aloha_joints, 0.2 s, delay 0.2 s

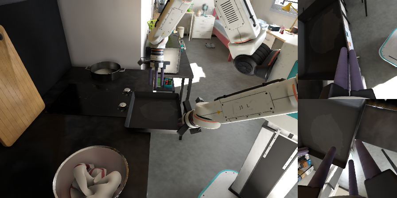R joints 155 21 -75 119 60 -62 -107, 241 -619 83, 21 20 -96, 27 -95 -15, 60. L joints 119 -21 54 94 18 -22 74, 321 -364 21, -31 -60 -73, -67 68 -28, 9. Torso joints 773. Camera 856 -12 570, -57 -60 -56, -74 67 3
[2.081, -0.365, 0.941, 1.633, 0.315, -0.376, 1.298, 0.08, 2.711, 0.363, -1.304, 2.083, 1.044, -1.080, -1.863, 0.51, 0.773]

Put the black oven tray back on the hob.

[2.081, -0.363, 0.943, 1.636, 0.314, -0.372, 1.295, 0.00, 2.698, 0.394, -1.286, 2.094, 1.056, -1.021, -1.909, 0.51, 0.773]
